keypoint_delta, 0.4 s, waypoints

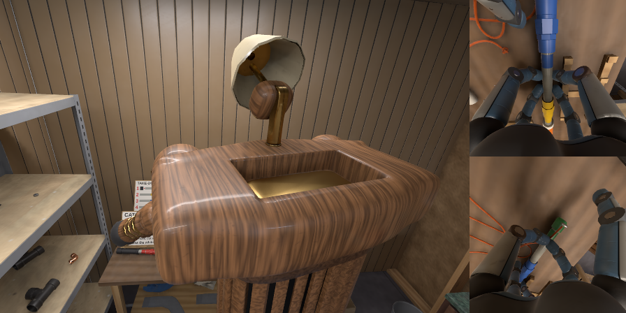R 22 1076 1049, 14 99 -3, -18 0 -98, 0, tips 0 -8 165, 115 0 177, 0 7 166, -116 0 177. L -200 1103 1032, 0 100 0, 71 0 -71, 29, tips 0 24 179, 24 -1 178, 1 -24 178, -25 0 178. Base. Camera 1127, 2 39 92, 100 -5 0

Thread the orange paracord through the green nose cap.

R501503497t500506495i500500500m500491494r500500500 L500499500489501511511500489t501490495i488508495m493511494r513494493 B500500500
